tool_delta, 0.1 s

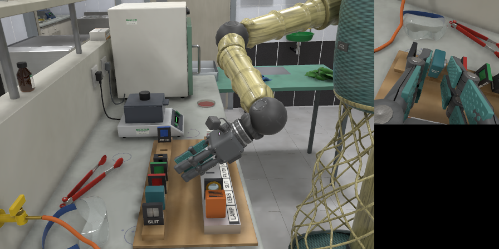R -14 421 685, -83 56 0, 0 0 100, 25. Camera 580, -1 41 91, 100 3 0

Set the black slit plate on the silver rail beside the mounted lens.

R509469537500499500500
